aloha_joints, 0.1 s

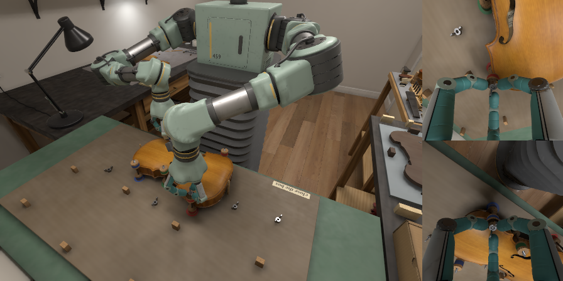R joints 66 34 -78 129 -152 126 133, 363 -123 917, 0 0 -100, -5 100 0, 20, tips 0 -17 132, 13 9 132, -17 12 131. L joints 95 20 -115 81 -104 80 -139, 560 111 917, 0 0 -100, -100 -9 0, 19, tips 0 17 132, 15 -9 131, -17 -6 132. Torso joints 412. Base. Camera 850 332 1392, -69 -37 -62, -47 88 0
[1.661, 0.349, -2.006, 1.415, -1.819, 1.397, -2.428, 0.13, 0.000, 0.017, 0.132, 0.015, -0.009, 0.131, -0.017, -0.006, 0.132, 1.143, 0.597, -1.353, 2.250, -2.649, 2.200, 2.325, 0.14, 0.000, -0.017, 0.132, 0.013, 0.009, 0.132, -0.017, 0.012, 0.131, 0.412, 0.000, 0.000, 0.000]

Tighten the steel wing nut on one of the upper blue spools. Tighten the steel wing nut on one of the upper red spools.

[1.648, 0.355, -1.983, 1.418, -1.845, 1.419, -2.047, 0.28, 0.000, 0.027, 0.133, 0.023, -0.013, 0.133, -0.028, -0.016, 0.132, 1.204, 0.606, -1.430, 2.253, -2.574, 2.102, 2.012, 0.28, 0.000, -0.027, 0.133, 0.023, 0.014, 0.132, -0.026, 0.016, 0.132, 0.412, 0.000, 0.000, 0.000]
